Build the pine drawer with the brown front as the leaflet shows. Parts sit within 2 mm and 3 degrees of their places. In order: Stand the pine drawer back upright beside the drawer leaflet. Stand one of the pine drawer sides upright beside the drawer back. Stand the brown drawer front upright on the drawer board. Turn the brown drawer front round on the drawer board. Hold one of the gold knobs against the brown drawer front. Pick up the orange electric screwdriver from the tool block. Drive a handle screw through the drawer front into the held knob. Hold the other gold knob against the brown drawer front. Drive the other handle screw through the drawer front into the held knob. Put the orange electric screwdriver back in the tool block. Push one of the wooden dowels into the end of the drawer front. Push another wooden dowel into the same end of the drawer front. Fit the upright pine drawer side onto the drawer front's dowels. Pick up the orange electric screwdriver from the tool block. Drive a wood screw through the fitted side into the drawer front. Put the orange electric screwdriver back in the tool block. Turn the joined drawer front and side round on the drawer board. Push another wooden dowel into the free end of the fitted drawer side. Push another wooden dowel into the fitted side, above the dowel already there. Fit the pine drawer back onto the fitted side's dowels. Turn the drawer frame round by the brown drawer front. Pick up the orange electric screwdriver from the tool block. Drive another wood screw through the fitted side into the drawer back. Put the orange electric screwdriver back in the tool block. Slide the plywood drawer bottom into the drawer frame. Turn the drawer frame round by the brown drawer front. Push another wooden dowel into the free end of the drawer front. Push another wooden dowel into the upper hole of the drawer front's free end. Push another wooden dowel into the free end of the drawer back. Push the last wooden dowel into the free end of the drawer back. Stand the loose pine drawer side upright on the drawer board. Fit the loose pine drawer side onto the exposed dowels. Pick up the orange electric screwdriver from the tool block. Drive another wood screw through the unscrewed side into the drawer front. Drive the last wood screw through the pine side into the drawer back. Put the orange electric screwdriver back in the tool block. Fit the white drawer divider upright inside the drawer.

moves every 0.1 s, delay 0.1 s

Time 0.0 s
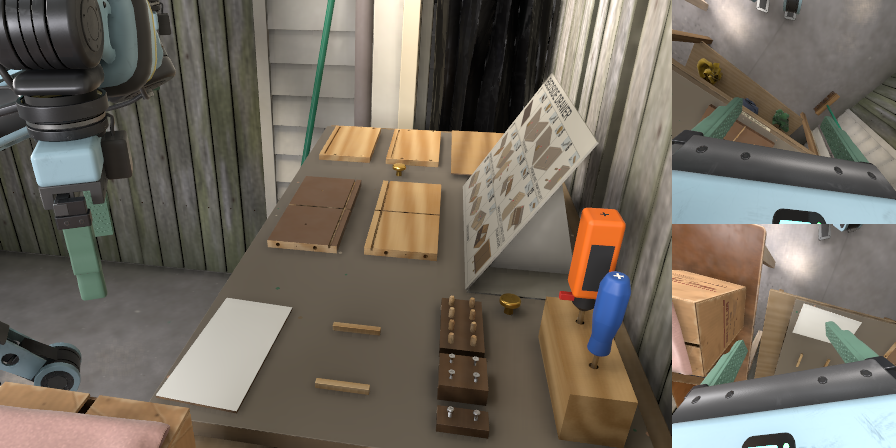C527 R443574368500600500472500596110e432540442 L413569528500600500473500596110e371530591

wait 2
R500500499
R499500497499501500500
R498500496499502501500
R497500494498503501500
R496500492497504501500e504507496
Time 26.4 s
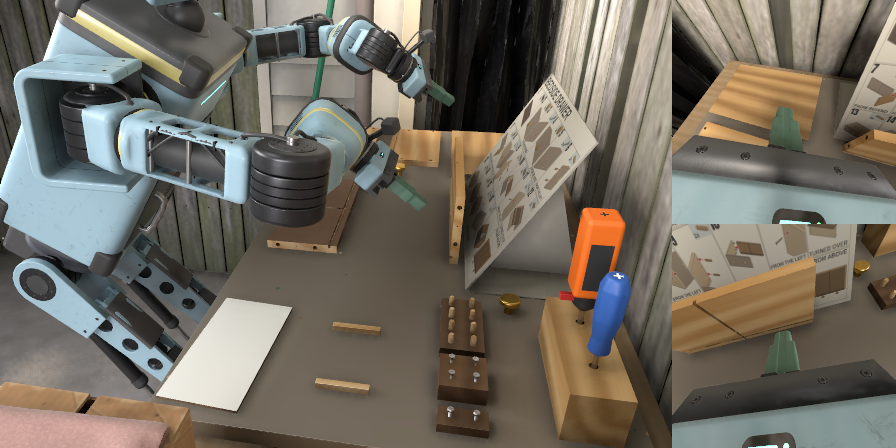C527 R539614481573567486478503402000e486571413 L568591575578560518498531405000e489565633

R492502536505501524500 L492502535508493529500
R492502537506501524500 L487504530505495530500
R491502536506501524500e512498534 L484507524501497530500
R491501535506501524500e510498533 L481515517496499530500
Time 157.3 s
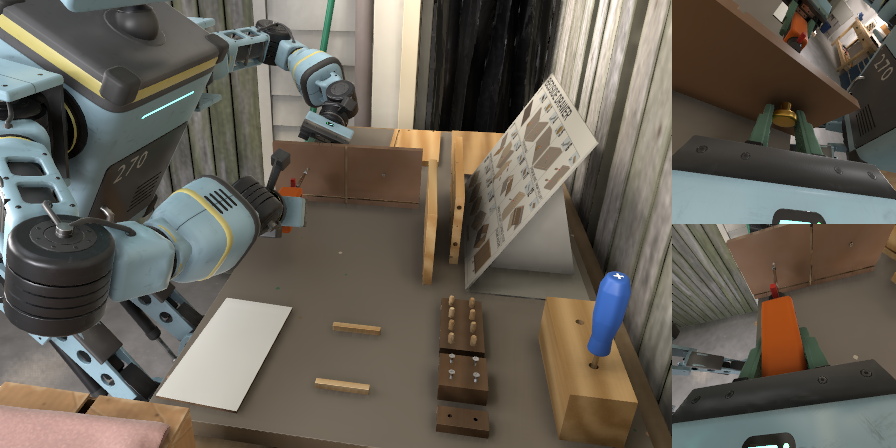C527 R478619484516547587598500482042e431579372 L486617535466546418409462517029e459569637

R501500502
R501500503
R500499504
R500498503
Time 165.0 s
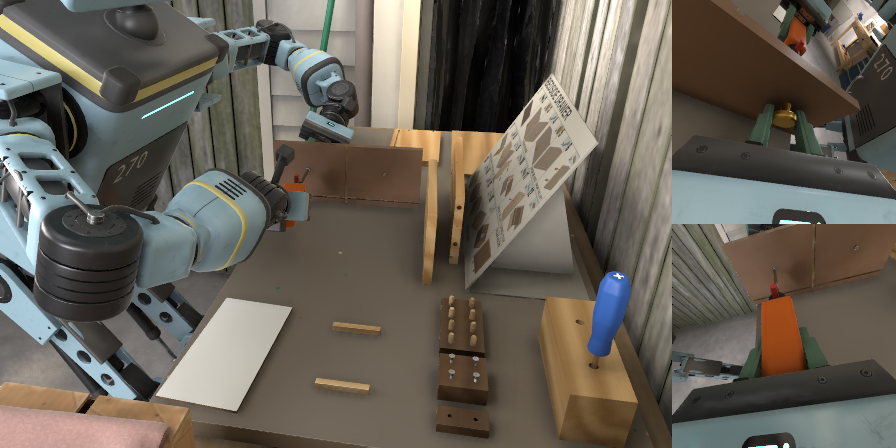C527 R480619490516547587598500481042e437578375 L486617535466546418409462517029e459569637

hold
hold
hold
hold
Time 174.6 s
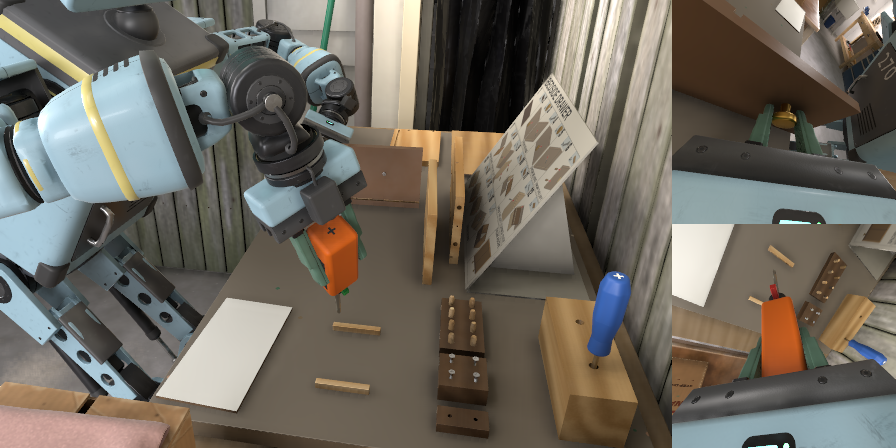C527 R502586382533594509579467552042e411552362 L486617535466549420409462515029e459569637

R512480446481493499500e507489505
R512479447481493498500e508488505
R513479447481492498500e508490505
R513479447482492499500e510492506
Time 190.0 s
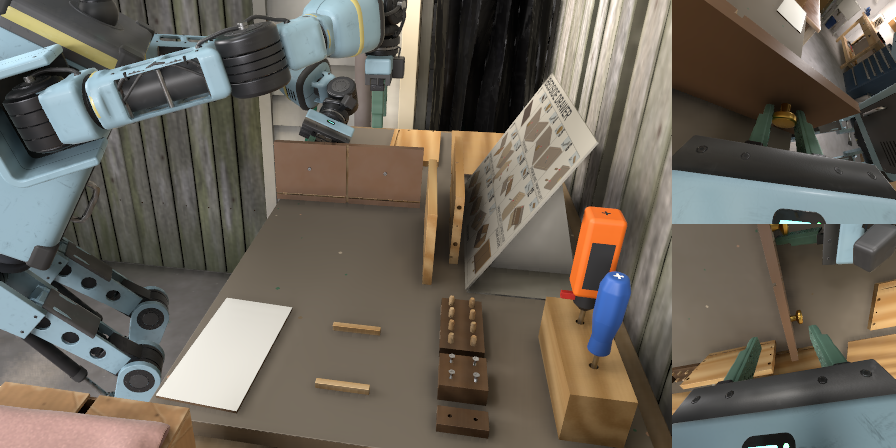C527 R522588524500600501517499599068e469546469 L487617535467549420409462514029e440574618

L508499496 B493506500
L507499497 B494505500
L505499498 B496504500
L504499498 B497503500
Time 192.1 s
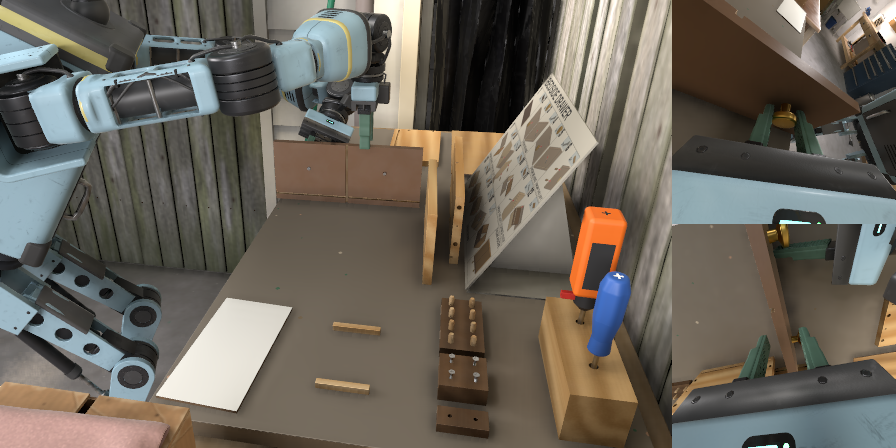C527 R516602526500600501517499599042e466554468 L487617536467549420408462514029e438575615

R500527500e501510498
R500521500
R500515500501500500500
R500509500
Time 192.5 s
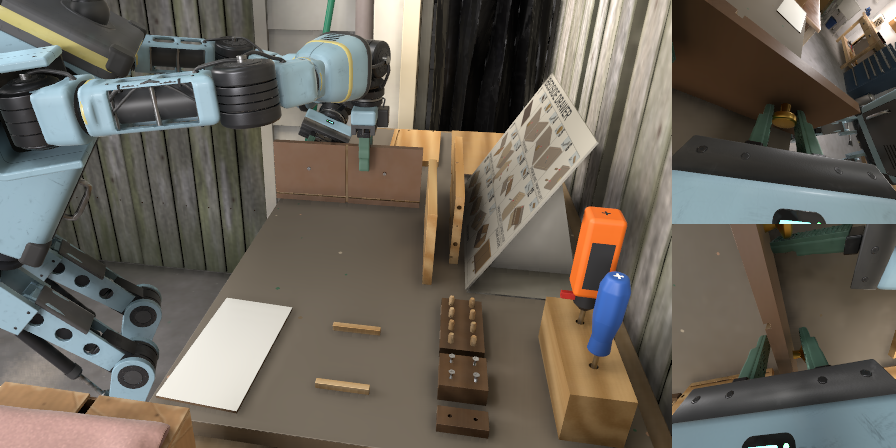C527 R516614526500600501517499599042e467558467 L487617536467549420409462514029e438575615

hold
hold
R500500500
R500500500500500500460 L500500500500500500523
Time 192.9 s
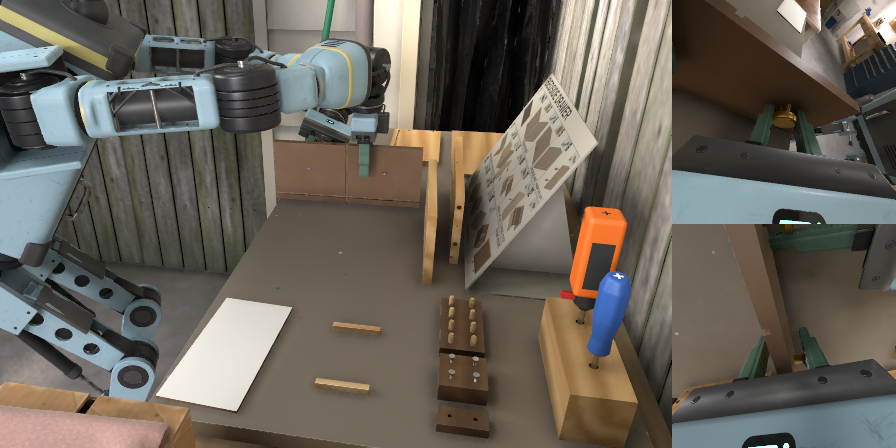C527 R516616526500600502517498599042e467560466 L486617536467549420409462514029e438575615

R500500500500500500460
R500500500500500500465
hold
hold
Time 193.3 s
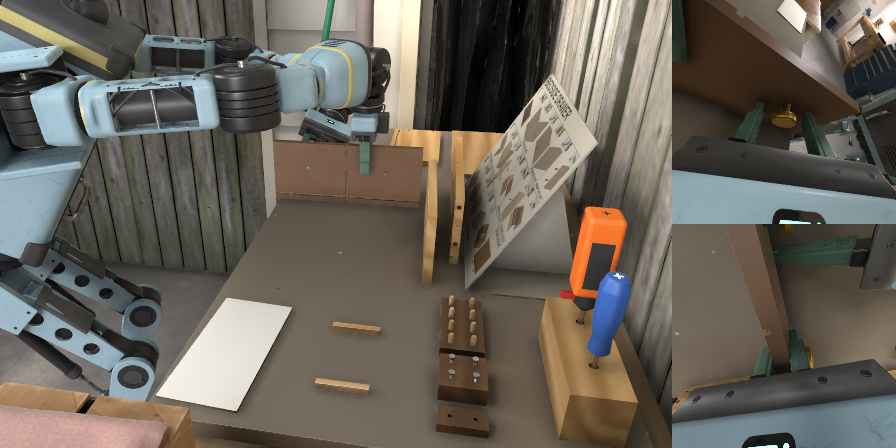C527 R516616526500600502517498599015e467560466 L487617536467549420409462514052e438575615

hold
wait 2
L501498501
L504491510e500501503
L507482519500501499500e498501506
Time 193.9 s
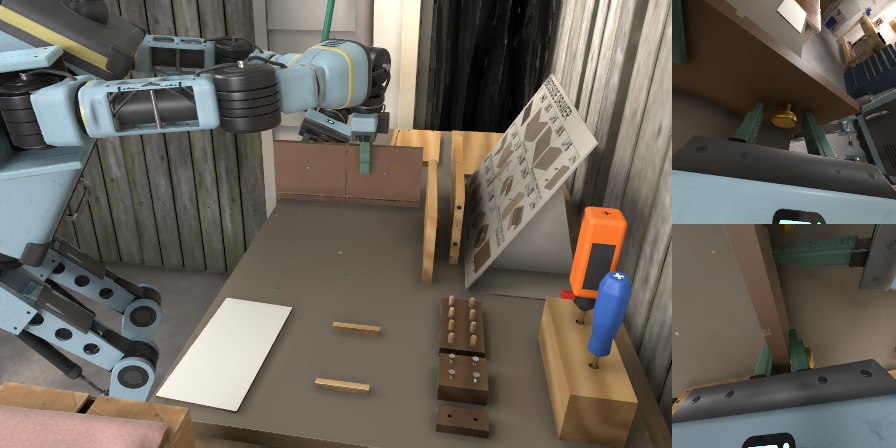C527 R516616526500600502517498599015e467560467 L487617536467549420409462514052e438575615

L506473522501504496500e499496505
L503467519502509492500e501487500
L497463511502515486500e501477498
L492462505503519481500
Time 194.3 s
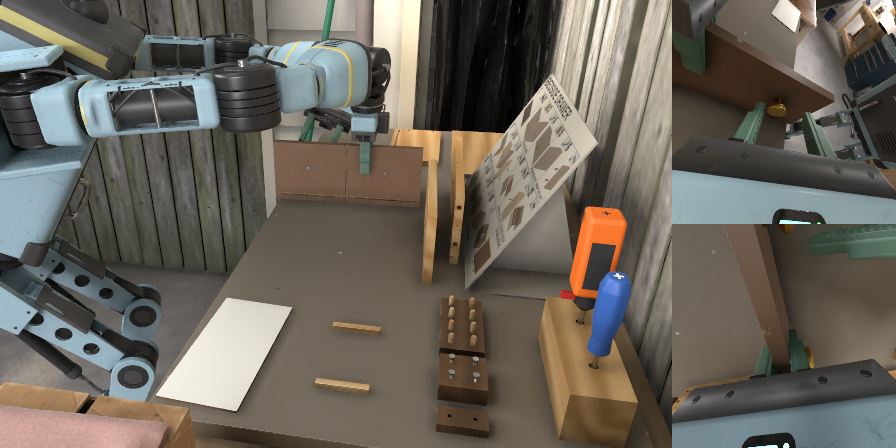C527 R516616526500600502517498599015e467560467 L489606544465553422407468520052e437573616

L490461502504521479500
L491462502504522479500
L492466502503522480500
L492471503503522480500
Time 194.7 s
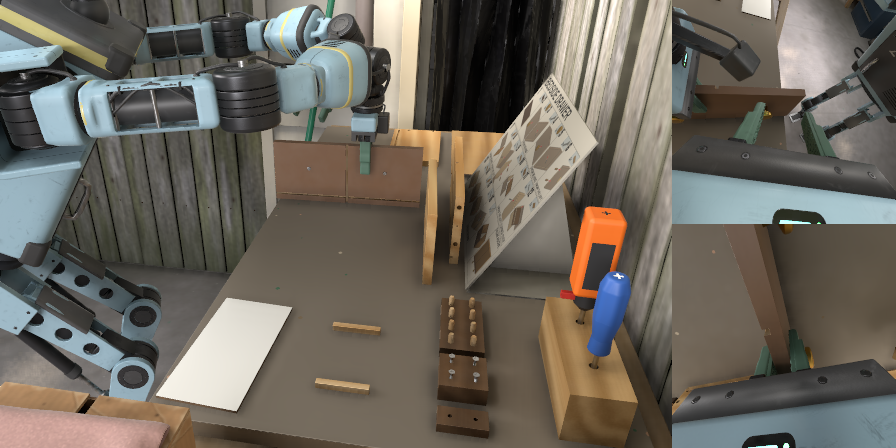C527 R516616526500600502517498599015e467560467 L486590546462567437412493546052e438560615

L493477504503523481500
L495482505504524482500e498477490
L497488505504524482500e498480492
L498492505504524482500e497483495
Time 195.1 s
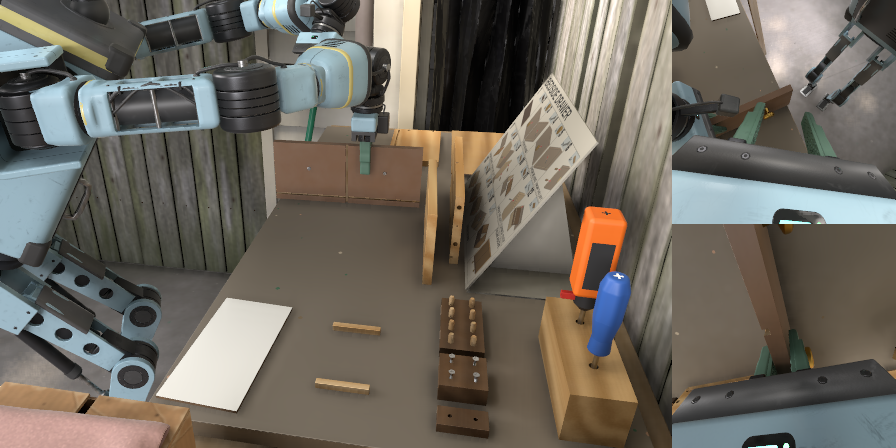C527 R516616526500600502517498599015e467560467 L483579548464581453434513574052e437550611

L498497505503525483500
L499500506504525484500
L501501506504525485500
L502501505505526485500
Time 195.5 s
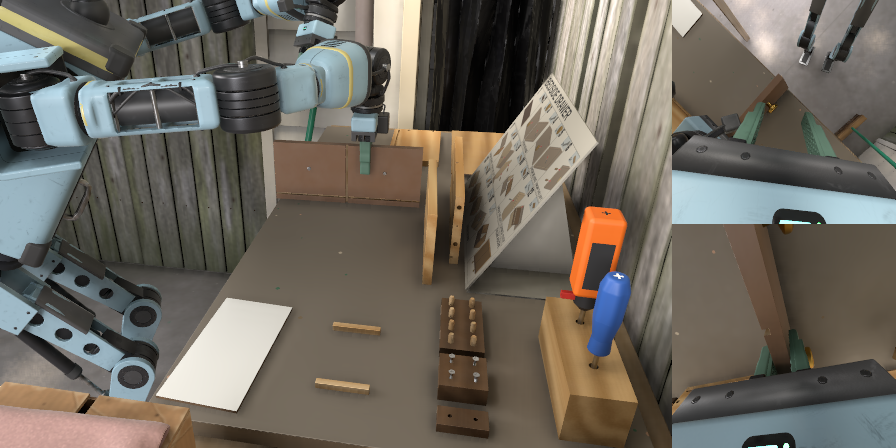C527 R516616526500600502517498599015e467560467 L482578550472591470470522593052e436544610

L502501505505526485500
L502501504505526486500
L504501505505526487500e497491501
L505501504506526487500
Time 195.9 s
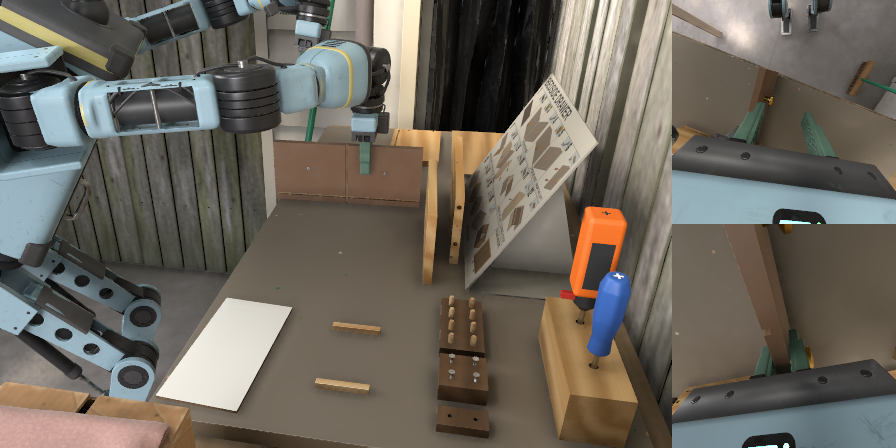C527 R516616526500600502517498599015e467560467 L483578552484598485512517598052e436542610

L505500504507526487500
L505501503507527488500
L506500503508527488500
L507500502509527488500
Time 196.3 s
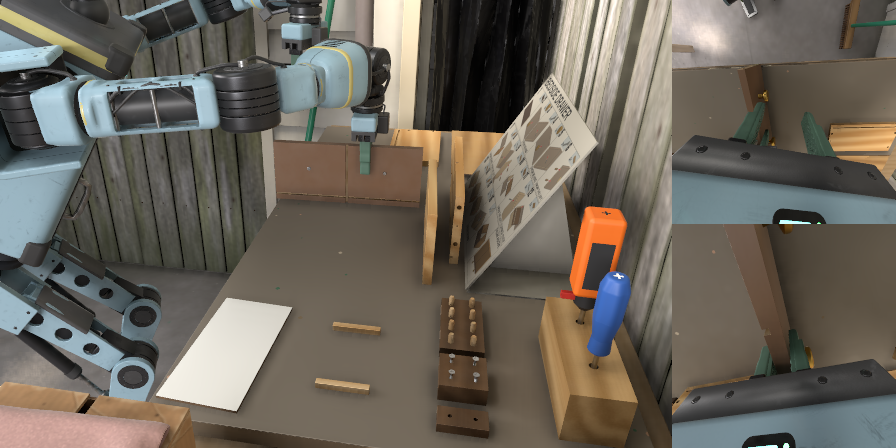C527 R516616526500600502517498599015e467560467 L485578554500600498551502586052e435539610

L507499501509526489500e496492502
L507499500509526490500e496492502
L507499500510526490500e497494502
L507499499511526489500e497494503
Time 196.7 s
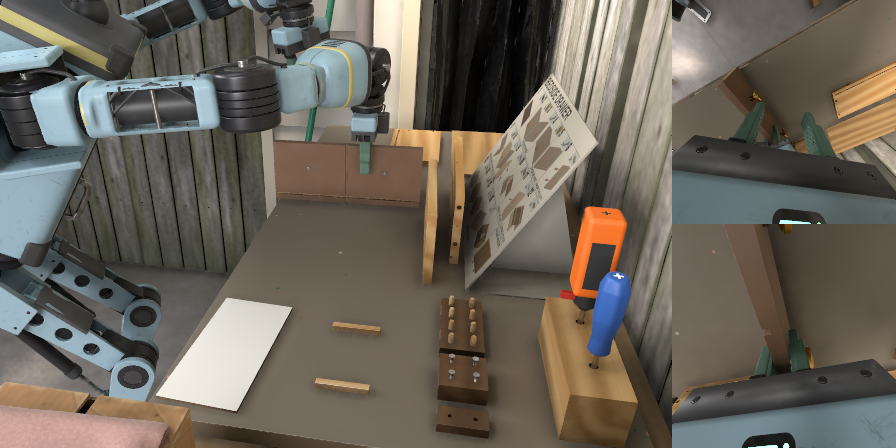C527 R516616526500600502517498599015e467560467 L488578554518598508579481559052e433536611

L507499498512526489500
L506499497512526490500
L506499496513525491500e500503503
L506498495513525490500e499500503
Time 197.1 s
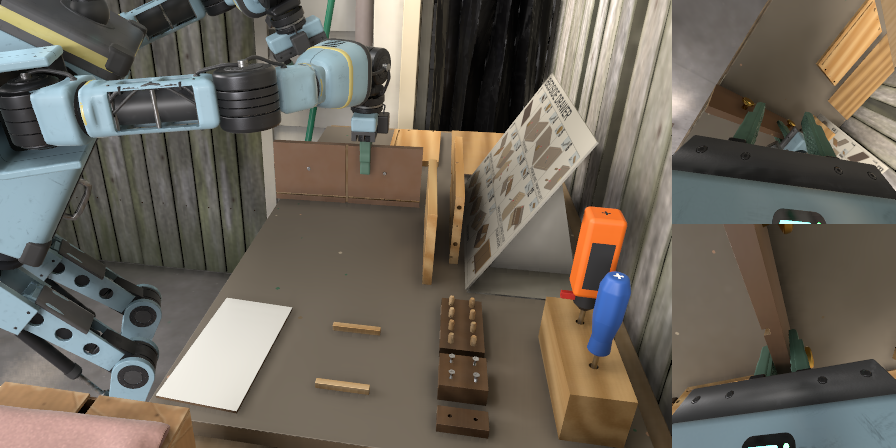C527 R516616526500600502517498599015e467560467 L491578553537592514590461520052e432534612

L505499494514525490500
L504498494515524490500
L503499492515523490500
L503497491516523489500
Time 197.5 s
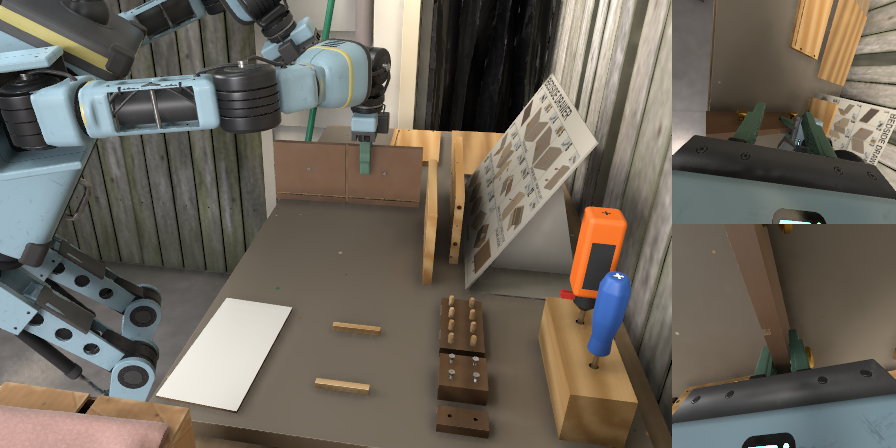C527 R516616526500600502517498599015e467560467 L493577551555582515583448477052e432534613

L502497490516523489500
L501497490517522489500
L500498489518521489500e496490498
L498497488518521489500e495488497
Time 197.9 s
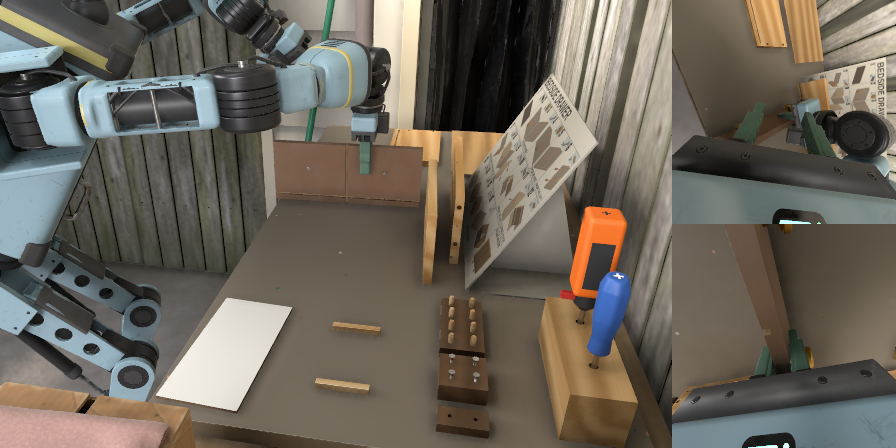C527 R516616526500600502517498599015e467560467 L494576547572568511559447439052e431531613

L496497487518521488500
L495497486519520488500
L495497486519519487500
L493497485519518487500
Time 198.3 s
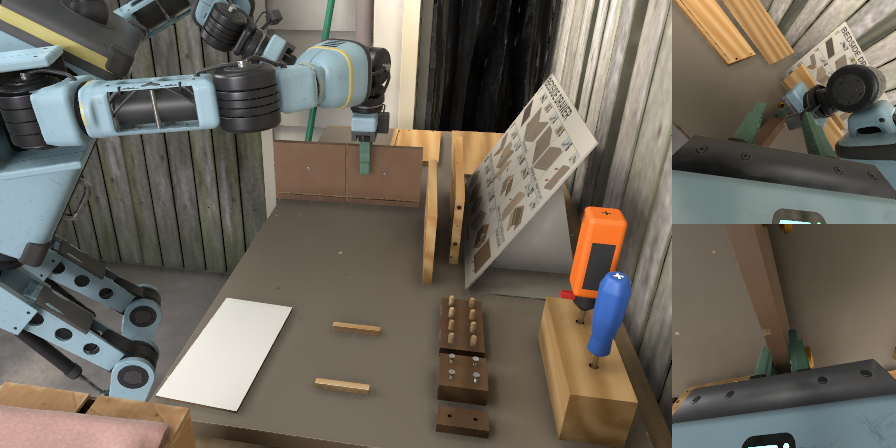C527 R516616526500600502517498599015e467560467 L493574541585552503528460412052e429527612

L492500485520518487500e502502496
L491506484519517486500e505507496
L492522486517515488500e508512492
L494538488514513490500e511517488
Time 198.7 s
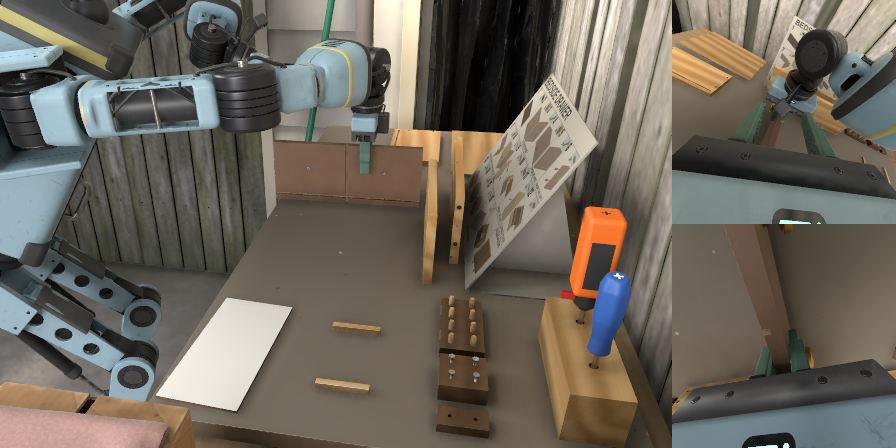C527 R516616526500600502517498599015e467560467 L489575535594534492497486401052e429527610

L497548494508508494500e514525487
L498549498
L499531499
L500511500
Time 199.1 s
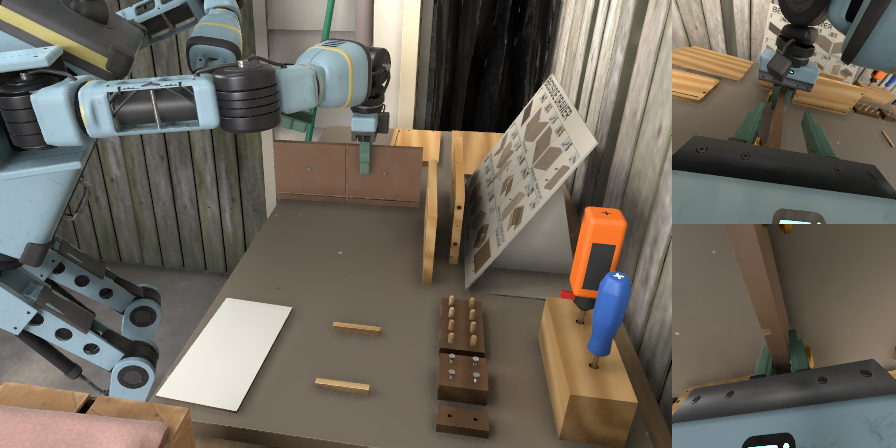C527 R516616526500600502517498599015e467560467 L487593531595527484483500401052e435536605

hold
hold
hold
L501515501502500500490
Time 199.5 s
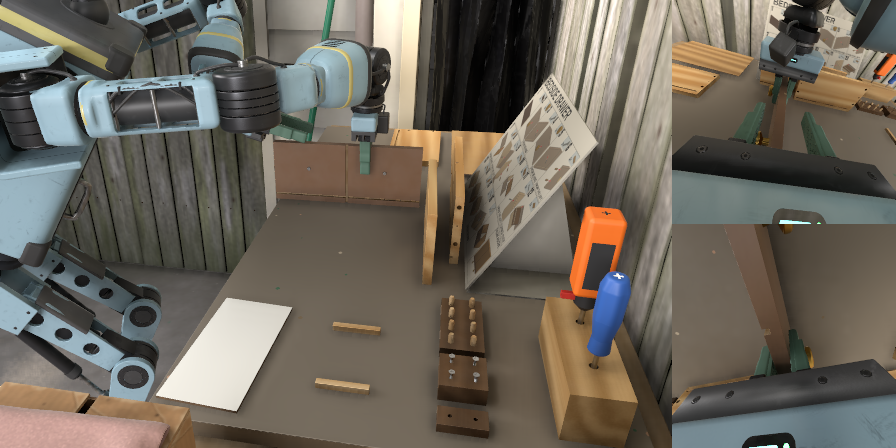C527 R516616526500600502517498599015e467560467 L487596531595527484483500401052e435539604

L502528502503500499500
L502528501
L501518501
hold
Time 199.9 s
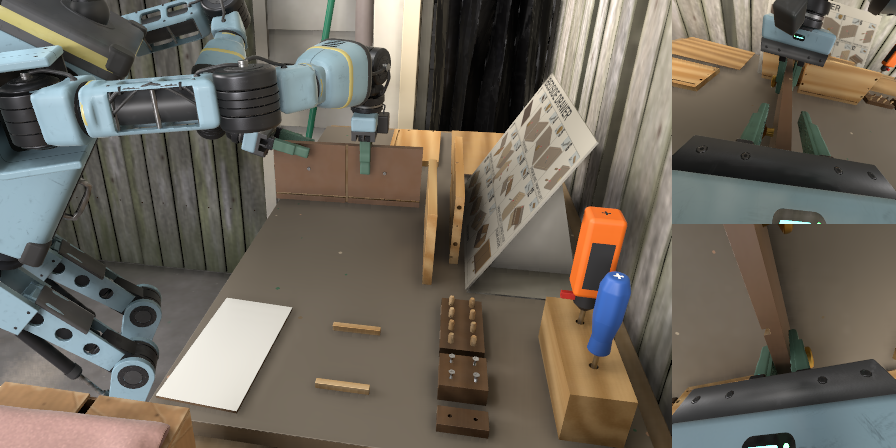C527 R516616526500600502517498599015e467560467 L488605532595526485484502401042e437544602

L499503500
L500500500
hold
hold
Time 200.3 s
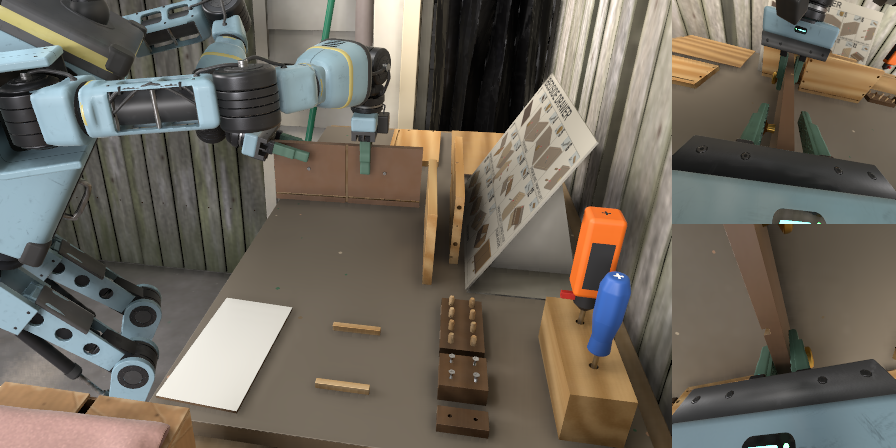C527 R516616526500600502517498599015e467560467 L488607532595526485483502401042e438546602

hold
R500500500500500500525 L500500500500500500460
L500500500500500500460
L500500500500500500465
hold
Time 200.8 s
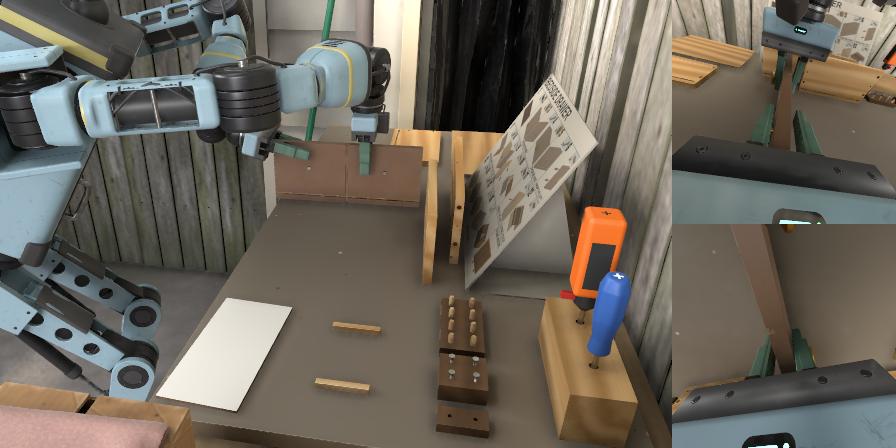C527 R516616526500600502517499599030e467560467 L488607532595526485484502401021e438546602

hold
hold
R500492500
R500476500
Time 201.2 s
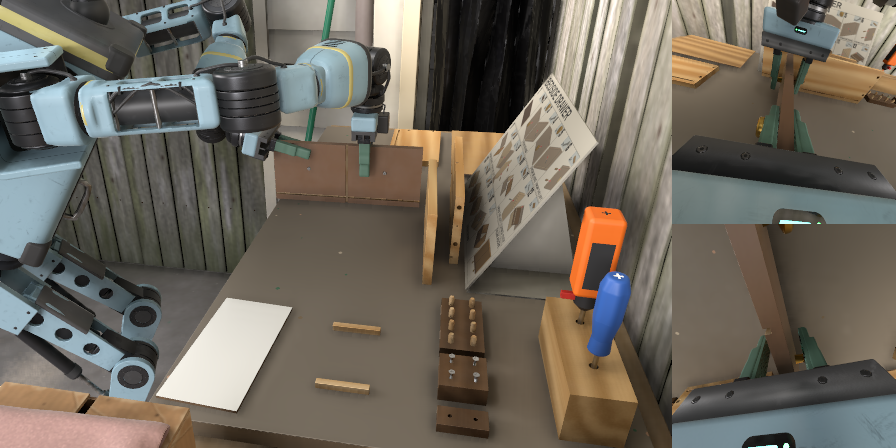C527 R516616526500600502517498599040e467560467 L488607532595526485484502401015e438546602

R500463500
R500459500
R500457500e496478505
R500455500e495475507
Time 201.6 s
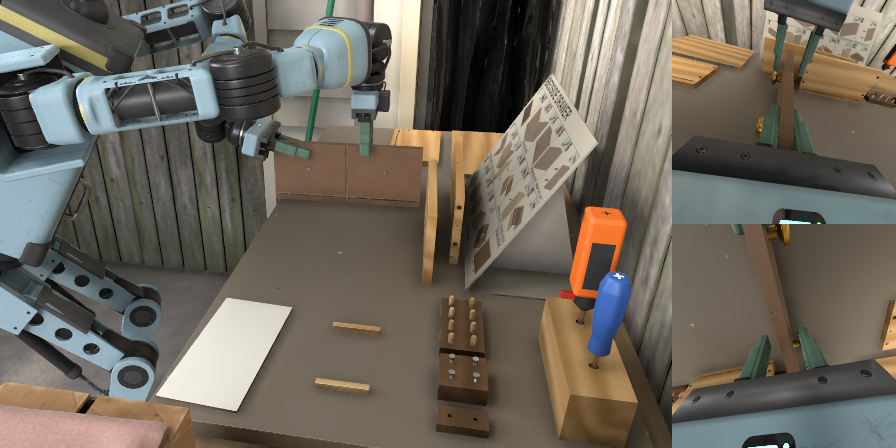C527 R517602526500600502517498599040e466554467 L488607532595526485483502401015e438546602

R499464500
R499483500
hold
hold
